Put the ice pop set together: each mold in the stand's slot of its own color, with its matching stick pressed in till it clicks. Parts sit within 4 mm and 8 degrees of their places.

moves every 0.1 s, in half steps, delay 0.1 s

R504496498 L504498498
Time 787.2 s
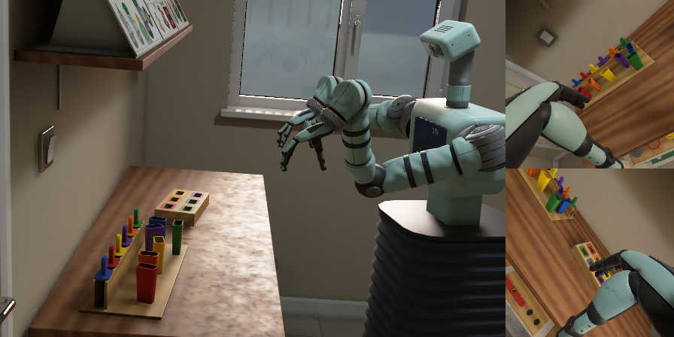C515 R546611743500600500403500477080t513490603i518589604m503590605e579600814 L543599631500600500597500523081t513510603i518411604m503410605e593613666

R504502498e502480511 L504504498
R501516498e508452527 L501518498e496522495
R501532498e509450530 L499534497e492538497
R501544498e509468523 L495556497502500497500e492552497
R498550499e506488516 L491576496502500494500e497566493
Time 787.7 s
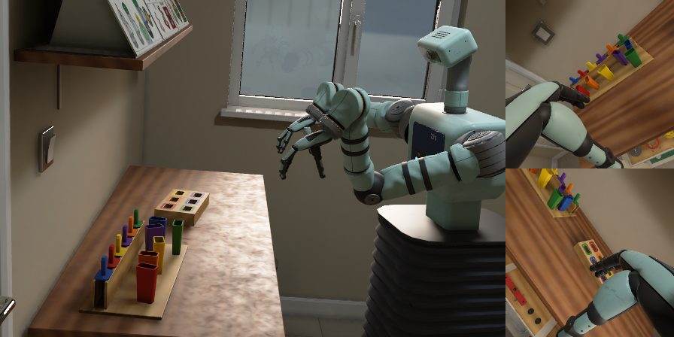C515 R546617743500600500403500478080t513490603i518589604m503590605e580592819 L542605630501600500597499523081t513510603i518411604m503410605e592618665

R499542497e502502508 L491568496501500496500e496560495
R504536498e498510506 L493560495501500496500e493554495
R504532501e498514503 L495558497501500496500e492552494
R504532501e496516502 L494560498502500494500e492554494
R504530498e496516502 L492558497e489552498
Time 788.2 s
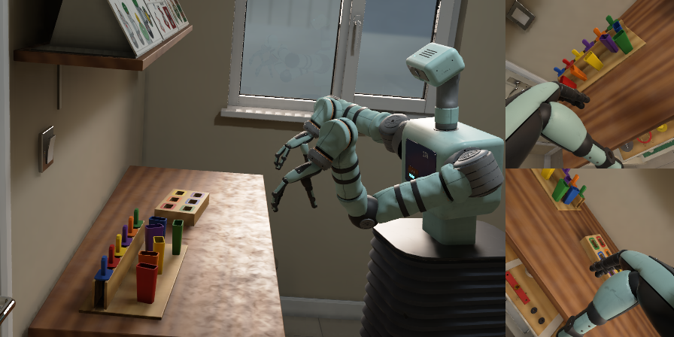C515 R546629743500600500403500478080t513490603i518589604m503590605e581592821 L539625630506600501597494523081t513510603i518411604m503410605e591635664

R504520498e497512501 L495542497501500498500e483540503
R506504499e499502497 L499516497501500498500
R506494499
hold
hold
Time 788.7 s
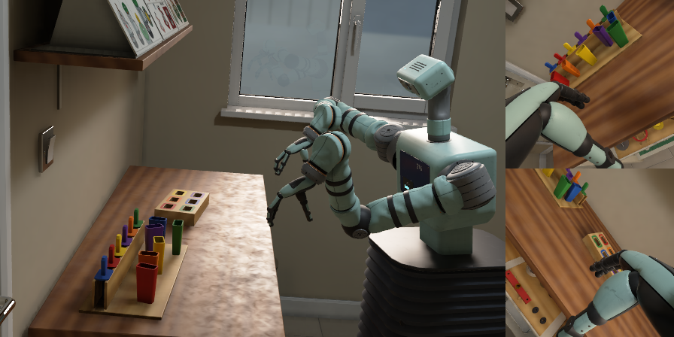C515 R546633743500600500403500478080t513490603i518589604m503590605e581594822 L538632630508600502597491523081t513510603i518411604m503410605e588642666

hold
hold
hold
Li501500500m501500500
Li502500500
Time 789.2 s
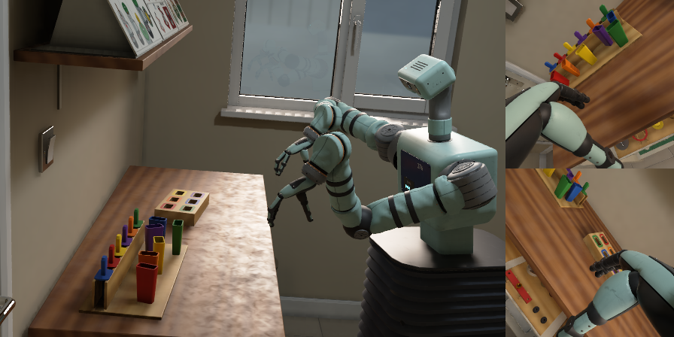C515 R546633743500600500403500477080t513490603i518589604m503590605e581594822 L538633629508600502597491523081t513510603i518411604m503410605e588642665

Lm502500500
hold
hold
hold
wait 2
L499492497498502503500
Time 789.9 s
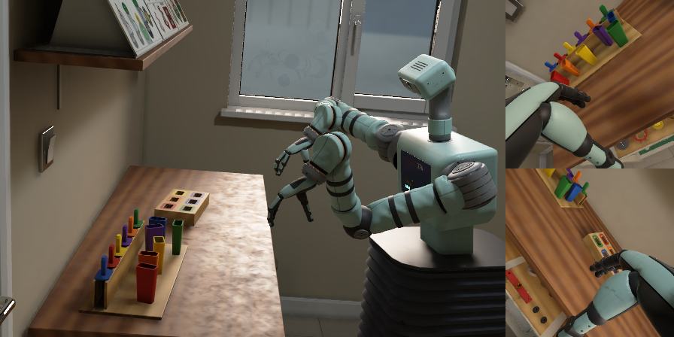C515 R546633743500600500403500477080t513490603i518589604m503590605e581594822 L538633630508600502597491523081t513510603i520411604m506411605e588642665

L493476495496506509500
L482454495492510516500
L473432494486516524500
L469414496480522530500e482488437
L469398503474528535500e482482420
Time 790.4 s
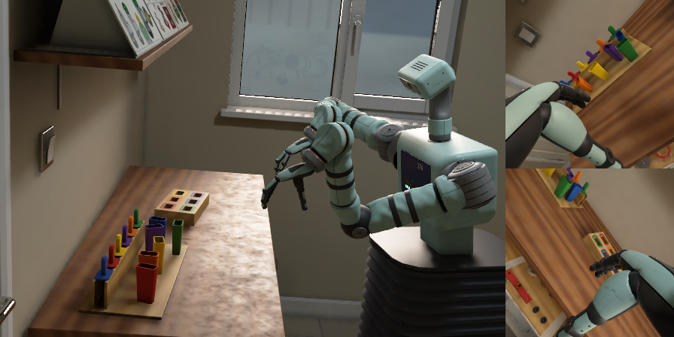C515 R546633743500600500403500477080t513490603i518589604m503590605e581594822 L532621628493599492599507512081t513510603i520411604m506411605e586640660

L471388514468536536500e481474410
L476386525463542533500e485464398
L483398532459546528500e492456388
L490418539455548520500e502448380
L497446539452550511500e514440376
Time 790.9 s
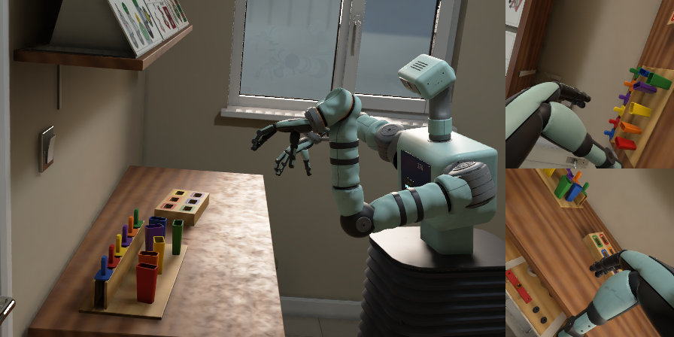C515 R546633743500600500403500477080t513490603i518589604m503590605e581594822 L523590635457583465588530463081t513510603i520411604m506411605e582627629

L504476529455548498500e528434377
L509508511460544485500e541428380
L515538486468536473500e556424386
L522558457476526464500e571424391
L533566430488516458500e582424404
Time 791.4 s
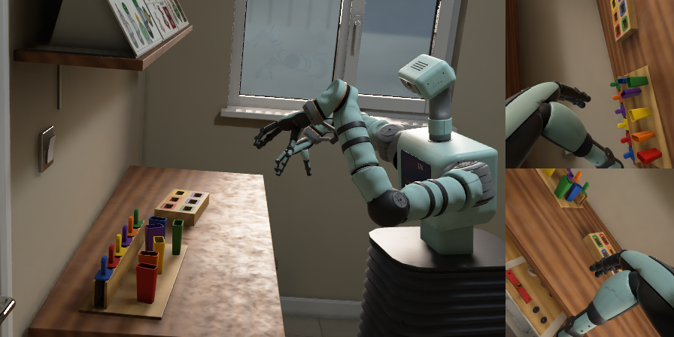C515 R546633743500600500403500477080t513490603i518589604m503590605e581594822 L524593637454575453571500430081t513510603i520411604m506411605e591611603

L544568407502506455500e595430414
L555562390514494459500e603434427
L564552384523484463500e612440438
Re496504499 L572540384530476470500e611448454
L574530388535470478500e605460467
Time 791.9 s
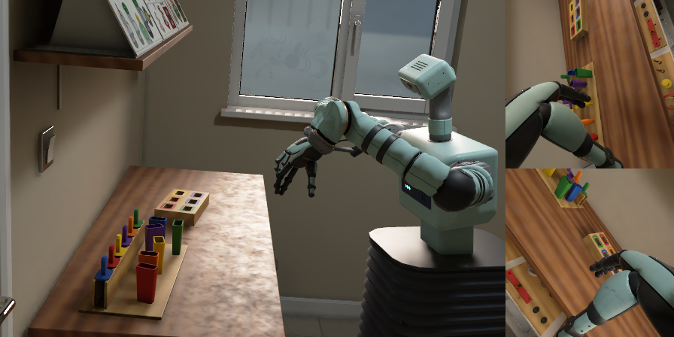C515 R547633742500600500403500477080t513490603i518589604m503590605e581594822 L542612606489592463571481432081t513510603i520411604m506411605e625589579

L571522399536468486500e598470477
L566514410534468492500e589480486
L560504420531468497500e579480494
L552504434527470499500e566484499
L542500449521476502500
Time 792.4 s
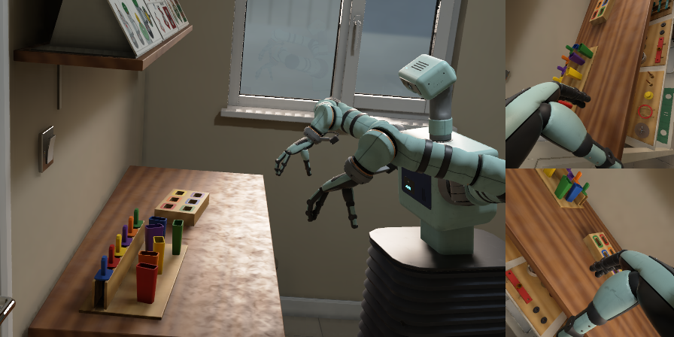C515 R547633742500600500403500477080t513490603i518589604m503590605e581595822 L559616585501599490586494450081t513510603i520411604m506411605e647583575

L530498463515484503500
L519500479509490501500
L508498491
hold
hold
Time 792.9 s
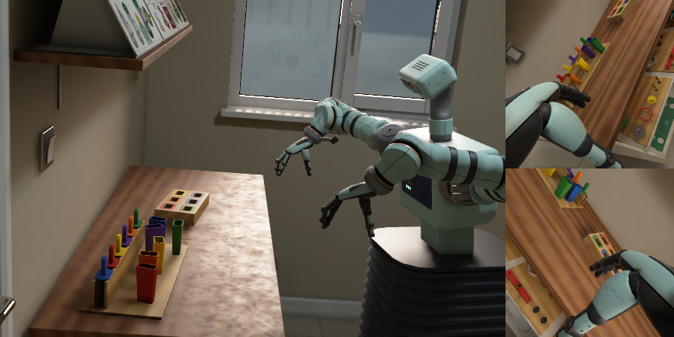C515 R547633742500600500403500477080t513490603i518589604m503590605e580595822 L564617578500600500591500460081t513510603i520411604m506411605e656582576

L502496504
hold
hold
L503496502
L503494502
L503494502
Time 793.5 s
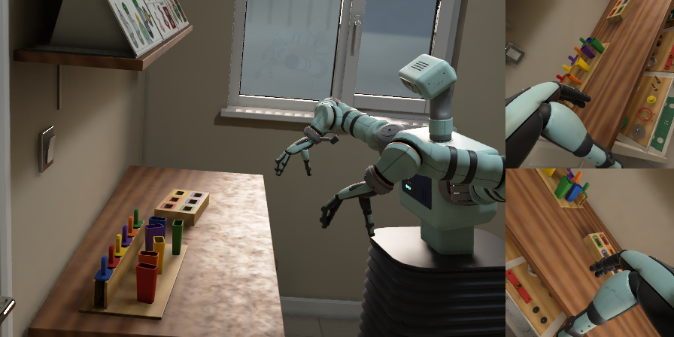C515 R547633742500600500403500477080t513490603i518589604m503590605e581595822 L564616578500600500591500460081t513510603i520411604m506411605e656582576

hold
hold
B501500498
B504501491
L501498503 B510502479
B517504466
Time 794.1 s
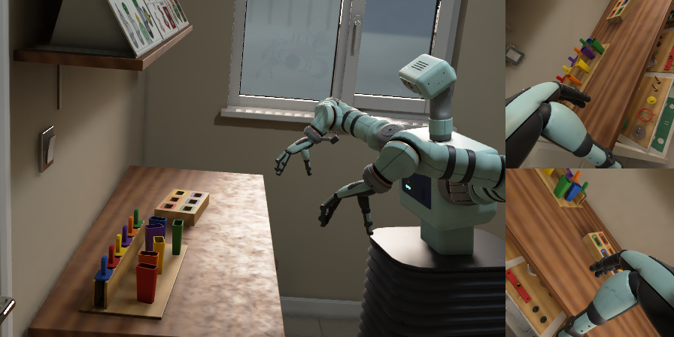C515 R547633743500600500402500479080t513490603i518589604m503590605e581595823 L563616579500600500591500458081t513510603i520411604m506411605e654582575

R494500501 B523505454
B527505444
B531505436
B534506430
B535506427
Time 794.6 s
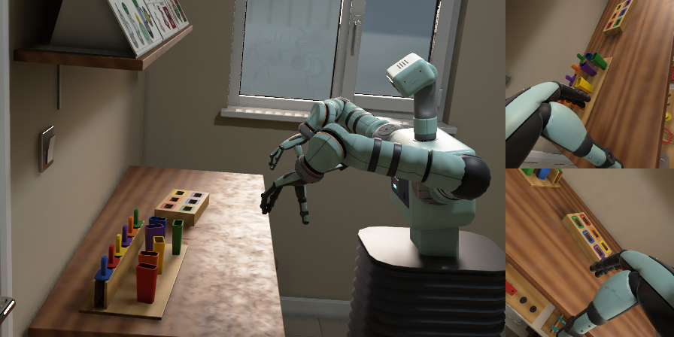C515 R542633761500600500400500500080t513490603i518589604m503590605e594595832 L522616597500600500580500440081t513510603i520411604m506411605e605582575

B535506427
B534506430
B532506435
B528505443
B524505452
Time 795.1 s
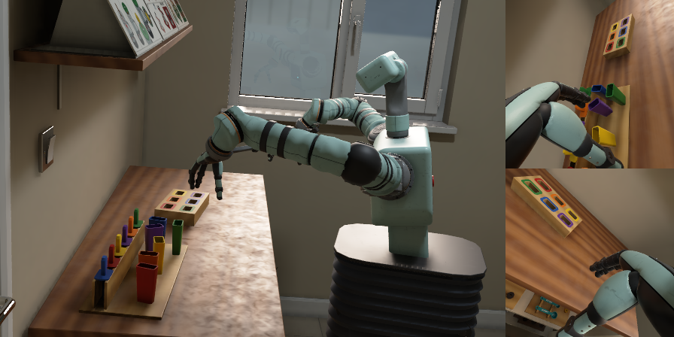C515 R541633782500600500403500524080t513490603i518589604m503590605e608594838 L482616628500600500563500422081t513510603i520411604m506411605e563582584

B518504462
B512502475
B506501489
hold
hold
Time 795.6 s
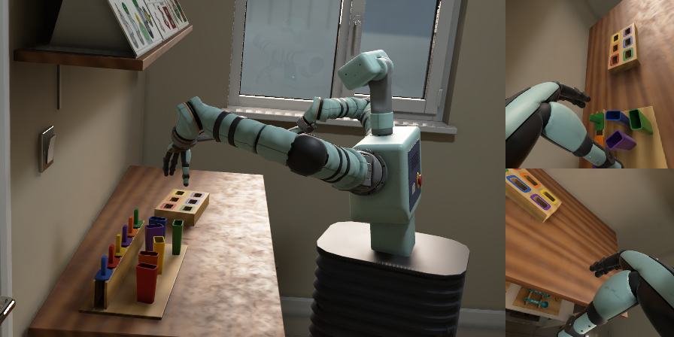C515 R543633793500600500407500536080t513490603i518589604m503590605e617594839 L465616647500600500553500415081t513510603i520411604m506411605e541582593

hold
hold
hold
hold
hold
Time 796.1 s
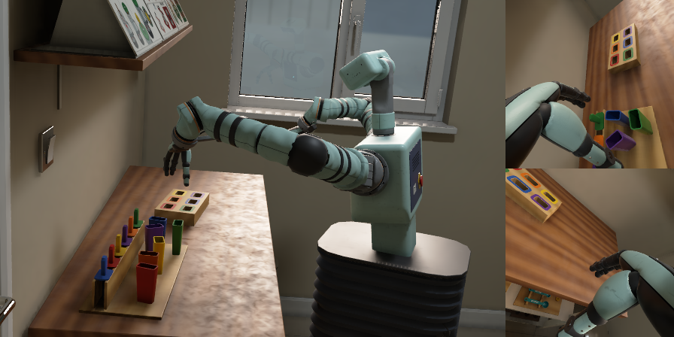C515 R543633793500600500407500536080t513490603i518589604m503590605e616595839 L466616647500600500553500415081t513510603i520411604m506411605e540582593

hold
L497506501t500496501i500507501m500504500
L491518503t500490501i500513501m500510500
L482534505t500488501i500514501m500512500
L477546506500502500500t500487500i500511500m500512500
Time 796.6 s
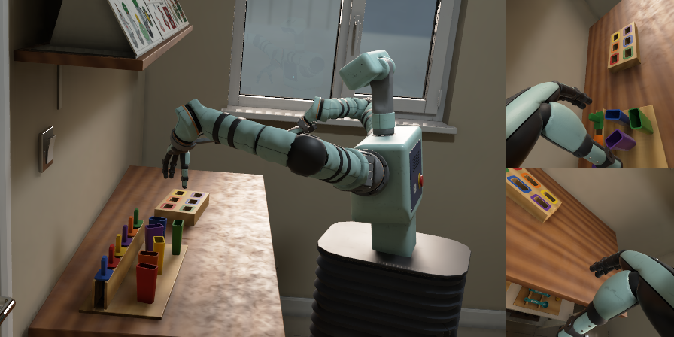C515 R543633793500600500407500536080t513490603i518589604m503590605e616595839 L465618647500600500553500415077t513506604i520419605m506415605e539582594

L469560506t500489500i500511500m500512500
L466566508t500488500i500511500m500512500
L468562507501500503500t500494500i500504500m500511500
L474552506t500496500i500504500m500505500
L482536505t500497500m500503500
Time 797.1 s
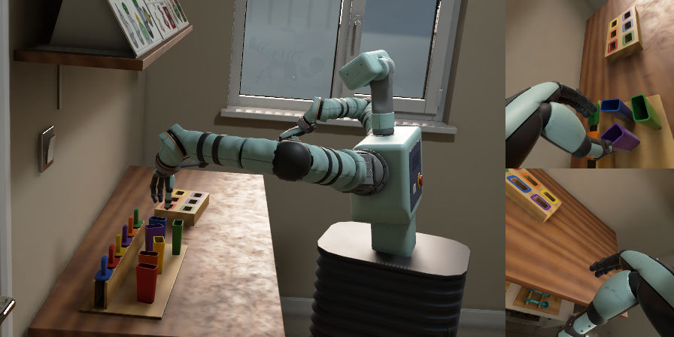C515 R543633793500600500407500536080t513490603i518589604m503590605e616594839 L455637649500600500552500414041t513488605i520435606m506435605e531588598

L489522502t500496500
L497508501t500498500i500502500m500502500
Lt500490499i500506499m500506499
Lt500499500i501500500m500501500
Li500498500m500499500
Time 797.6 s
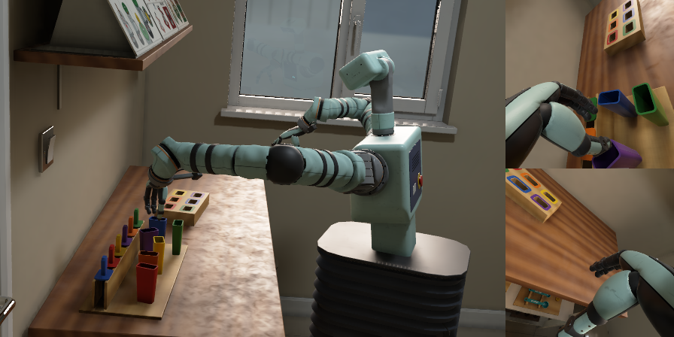C515 R543633793500600500407500536080t513490603i518589604m503590605e616594839 L452642649500600500552500415032t513484605i520439605m506439605e529590599

L501498498t500502500i500499500m500499500
L500498490505496503500
L499496480512490508500t500499500i500501500
L499494473515486510500
L499496470513486509500
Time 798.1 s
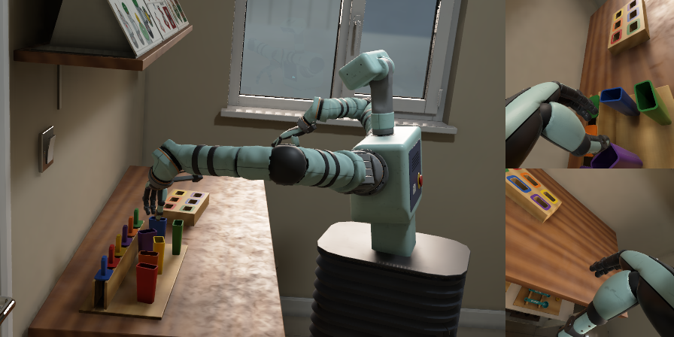C515 R543633793500600500407500536080t513490603i518589604m503590605e616594839 L452642646496600506556507418031t513483604i520439605m506439605e533589596

L497498472508492506500
L499498477505496503500
L501498488
hold
hold
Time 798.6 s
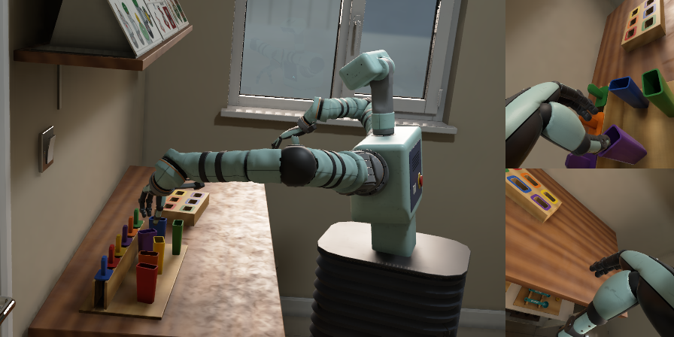C515 R543633793500600500407500536080t513490603i518589604m503590605e616595839 L451642641491599511560514422031t513482604i520439605m506439605e535589594

L501500498
L499504497
L498512496
L501522496
L501530498500502500500
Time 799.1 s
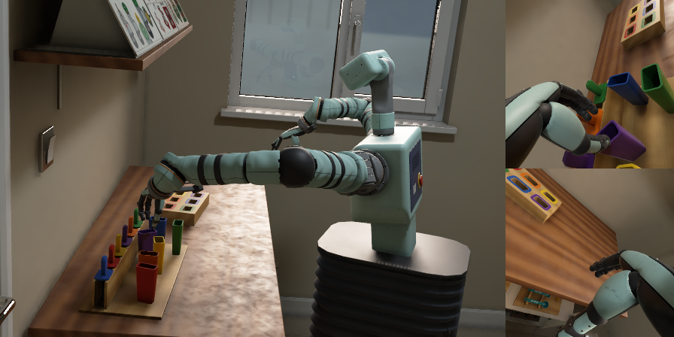C515 R543633793500600500407500536080t513490603i518589604m503590605e616595839 L450645640491599511560514422031t513482604i520439605m506439605e535590594

L502534501
L503530499
L503522499t500497500i500503500m500502500
L503512502t500492500i500509500m500508500
L503502502t500498500i500502500m500501500
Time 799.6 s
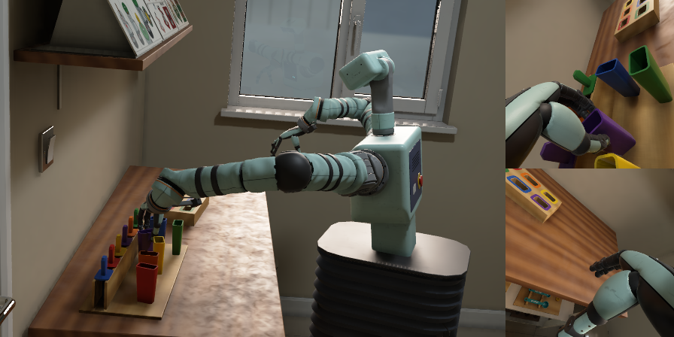C515 R543633793500600500407500536080t513490603i518589604m503590605e616594839 L450653640492599511560514421025t513479605i520442606m506442605e533593595

Lt500493498i500503499m500503499
Lt501488496i499504498m500504498
Lt501484496i499507498m499507498
Lt501486496i499507498
L503494499i499508498m500507498
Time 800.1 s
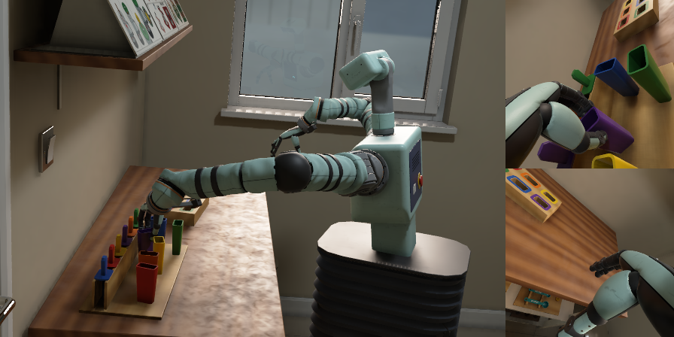C515 R543633793500600500407500536080t513490603i518589604m503590605e616595839 L450653640492599511560514421021t513476604i520443605m505443605e533593595

L503484499
L503468499
L502446501500498500500
L503428502
L507414512500496500500
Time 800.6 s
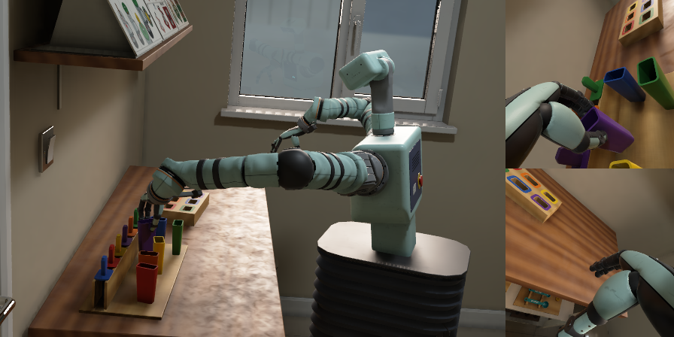C515 R543633793500600500407500536080t513490603i518589604m503590605e616594839 L450643640491599511560514422020t513476604i520444605m506443605e535590594

L508410527500494500500
L513428555500490500500
L517452582500488500500e488484514
L520474596500486500500
L522490600500484500500
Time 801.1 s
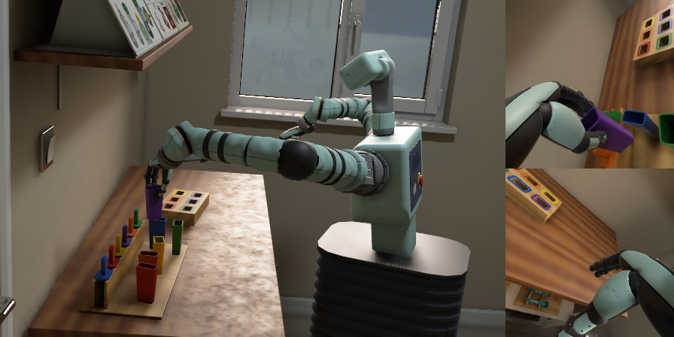C515 R543633793500600500407500536080t513490603i518589604m503590605e616595839 L453627654490599510567514427020t513476604i520444605m506443605e535586595

L522500600500482500500
L522506600502478501500
L522508600502476501500
L522508600500476500500
L522508600500476500500
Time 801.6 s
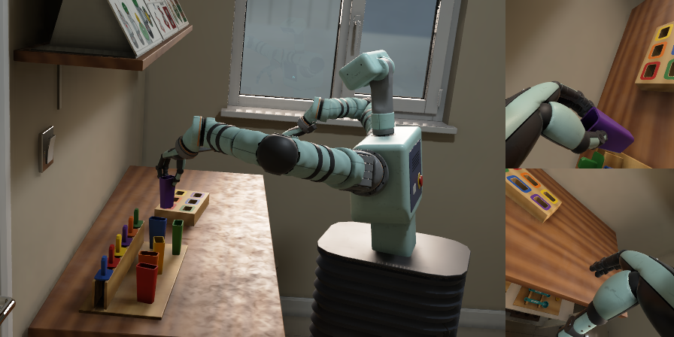C515 R543633793500600500407500536080t513490603i518589604m503590605e616595839 L458629682489599507580513441020t513476604i520444605m506443605e526585603

L522508600501476503500
L522508600501476503500
L522506600502476501500e452496596
L523506598500476500500e457492602
L523508598500476500500e463496611
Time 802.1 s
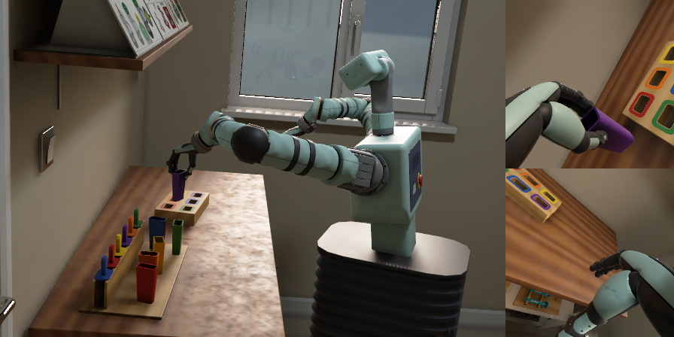C515 R543633793500600500407500536080t513490603i518589604m503590605e616594839 L463632713487599504592513463020t513476604i520444605m506443605e509585630

L522508600502478501500e473496615
L521508597501480503500
L522508595499482502500
L521510597500486500500
L521510597502488501500
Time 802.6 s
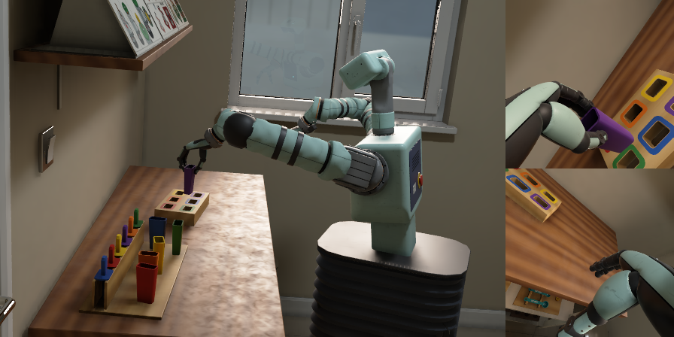C515 R543633793500600500407500536080t513490603i518589604m503590605e616594839 L467635738486599500597514479020t513476604i520444605m506443605e504584655

L521512594502490501500
L519514583502494501500
L516516569502496501500
L510518546
L506516523
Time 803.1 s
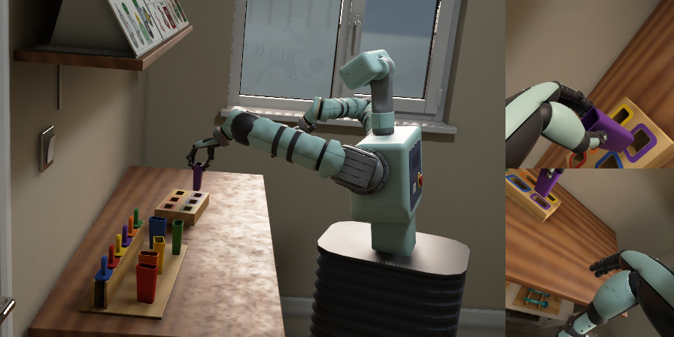C515 R543633793500600500407500536080t513490603i518589604m503590605e616594839 L472640763485599499598515487020t513476604i520444605m506443605e509589685

L503508507
hold
hold
Lm499508497
hold
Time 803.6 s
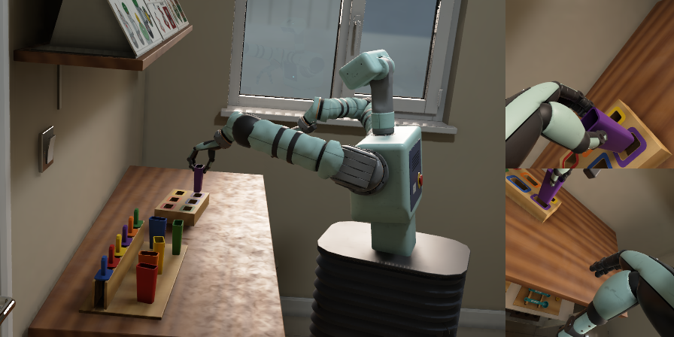C515 R543633793500600500407500536080t513490603i518589604m503590605e616594839 L472642764485599500598515486020t513476604i520444605m506443605e509590686

hold
L501498496
L499498494
hold
hold
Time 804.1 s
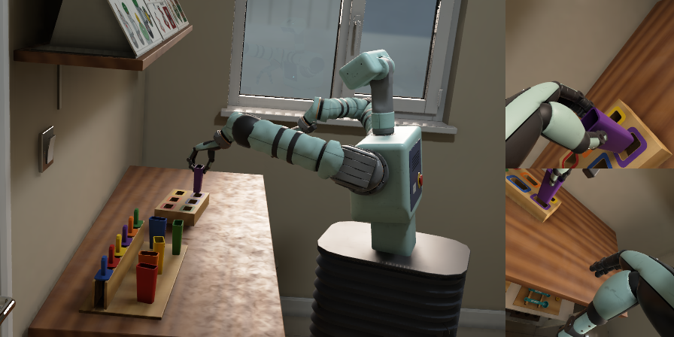C515 R543633793500600500407500536080t513490603i518589604m503590605e616594839 L472642764485599500598515486020t513477604i520444605m505444604e509591686

L502496497
hold
L502498497
L502502497499498497500
L503504495
L503504495
L501504496
L501504496499500497500
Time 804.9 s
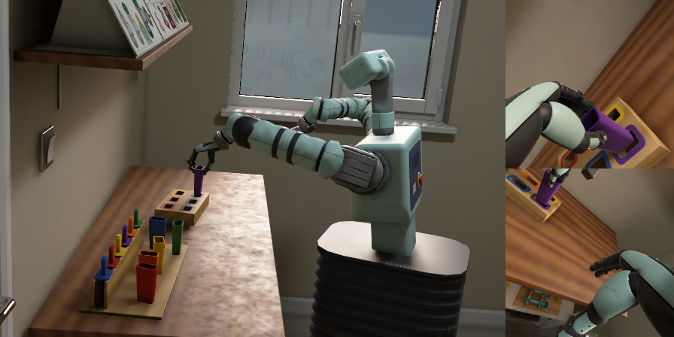C515 R543633793500600500407500536080t513490603i518589604m503590605e616594839 L472643763486599500598513487020t513477604i520444605m505444604e509591686

L502506497
L501510498
L501514498
L502518497
L501522496
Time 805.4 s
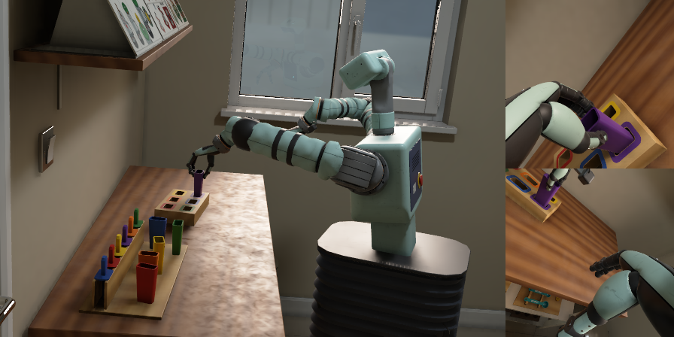C515 R543633793500600500407500536080t513490603i518589604m503590605e616594839 L472647763488599499598512487020t513477604i520444605m505444604e509594686

L501524496
L502518497
L501510498
hold
L502498497
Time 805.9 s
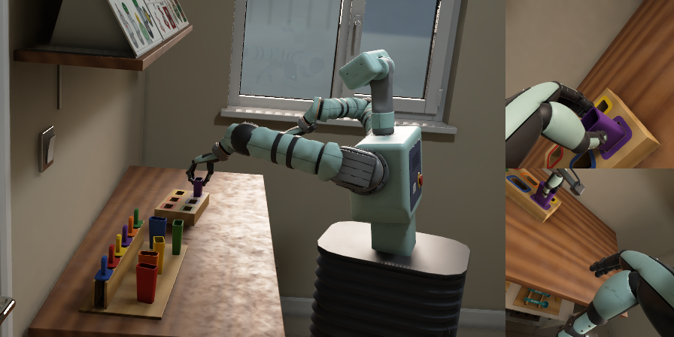C515 R543633793500600500407500536080t513490603i518589604m503590605e616594839 L472653763488599499598512487020t513477604i520444605m505444604e509597687

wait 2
Lt500489497i500505499m500505498
L502494497t500496499i500502499m500502499
Lt500501500i500499500m500499500
L502492497t500501500i500499500m500499500
L499480497t500501500i500498500m500498500
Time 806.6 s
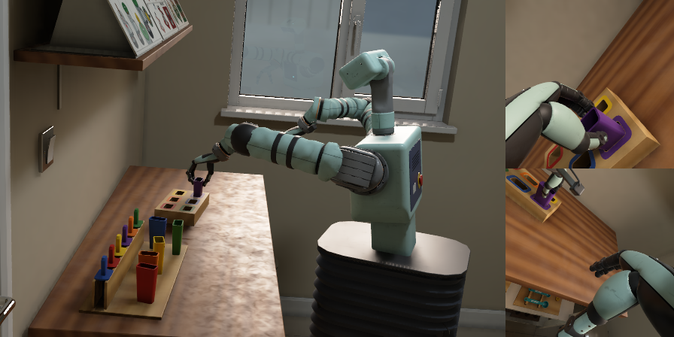C515 R543633793500600500407500536080t513490603i518589604m503590605e616594839 L472653763488599499598512487023t513478604i520443605m505443605e509596687

L499468494t500502500i500497500m500498500
L498456482500498500500t500504500i500496500m500497500e497472486
L495450465500494500500t500503500i500498500e495462475
L492458448503484499500t500503500i500498500m500498500e493468468
L489468434503474499500e491476463
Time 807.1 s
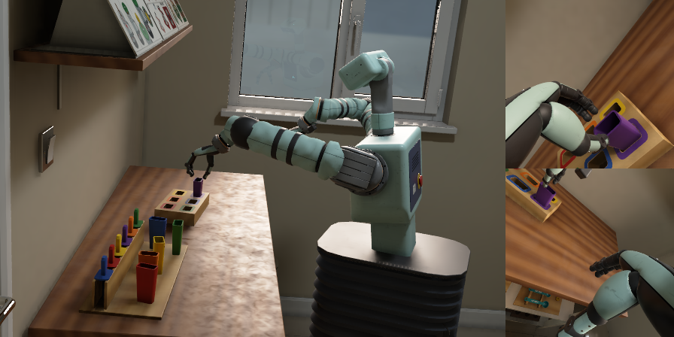C515 R543633793500600500407500536080t513490603i518589604m503590605e616595839 L471644760488599499599512489030t513482604i520439605m505439605e508590683

L486480428501470498500m500499500e492482466
L486486428501468498500t500501500
L486488428503466499500
L485490427501466498500
L486492425501466498500
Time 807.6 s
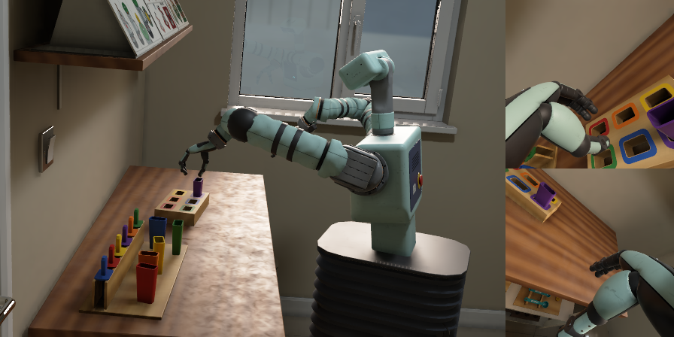C515 R543633793500600500407500536080t513490603i518589604m503590605e616594839 L468639741488599499598512517033t512483604i520438605m505438605e506583672

L486494425501466498500
L486494425501466498500
L486494425501466498500
L486492428501466498500
L486492428502466497500
